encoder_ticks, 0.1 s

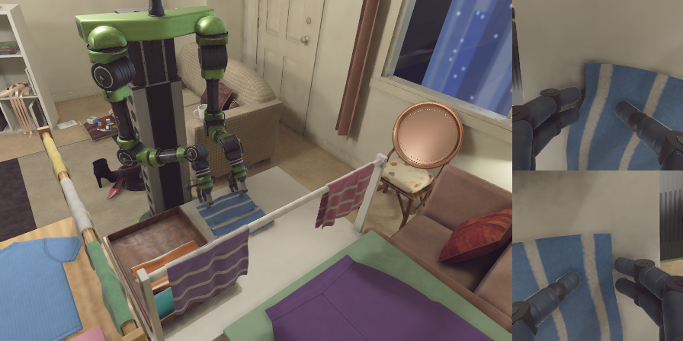R joints -34 -5 116 -24 -81 -143, 425 -38 26, -3 0 -100, -100 9 3, 33, tips 0 -26 146, 12 25 147, -12 25 147. L joints -18 -9 120 -13 -75 -161, 440 125 26, -3 0 -100, 100 2 -3, 34, tips 0 26 146, 12 -25 147, -12 -25 146. Torso joints 551. Base. Camera 1385 -536 1004, -63 50 -59, 60 80 5
1659,1991,3372,1777,1129,417,33,0,-26,146,12,25,147,-12,25,147,1838,1944,3419,1906,1197,211,34,0,26,146,12,-25,147,-12,-25,146,551,0,0,2048

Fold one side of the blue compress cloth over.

1659,1987,3360,1777,1144,424,33,0,-25,146,12,25,147,-12,24,147,1838,1939,3405,1904,1215,216,34,0,26,146,12,-24,147,-12,-24,146,551,0,0,2048
